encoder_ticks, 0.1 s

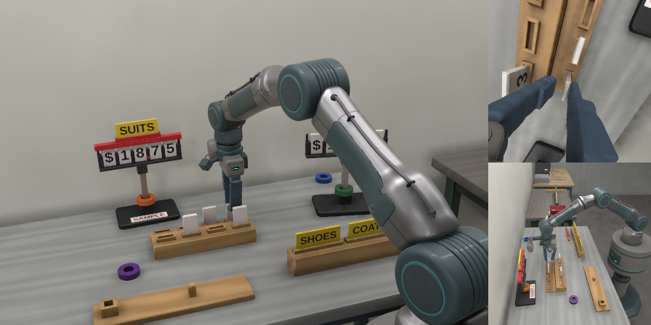R joints 1 53 65 0 62 104, 730 -7 68, -1 0 -100, 97 -26 -1, 25. Torso joints 124. Base. Camera -397 604 747, 79 -46 -40, -52 -86 -4
2054,2652,2790,2048,2751,3236,25,124,0,0,2048

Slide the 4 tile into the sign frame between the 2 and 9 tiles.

2054,2653,2801,2048,2739,3236,24,124,0,0,2048
